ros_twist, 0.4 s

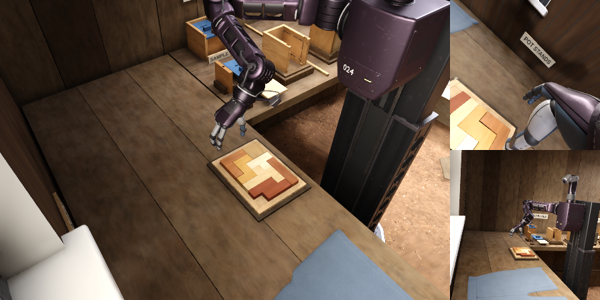R 433 -128 141, 0 0 -100, 100 0 0, 71, tips 12 -2 104, 20 81 106, 5 81 105, -8 33 55, -18 33 50. Base. Camera 826 423 795, -39 -58 -72, -82 57 -1

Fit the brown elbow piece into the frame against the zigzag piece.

twist: {linear: {x: 0.000, y: 0.000, z: 0.006}, angular: {x: 0.00, y: 0.00, z: 0.00}}
gripper: {position: 0.071}
thumb: {thumb_x: 0.000, thumb_y: 0.000, thumb_z: 0.000}
index: {index_x: 0.000, index_y: 0.000, index_z: 0.000}
middle: {middle_x: 0.000, middle_y: 0.000, middle_z: 0.000}
ring: {ring_x: 0.000, ring_y: 0.000, ring_z: 0.000}
little: {little_x: 0.000, little_y: 0.000, little_z: 0.000}
cmd_vel: {linear: {x: 0.000, y: 0.000}, angular: {z: 0.000}}
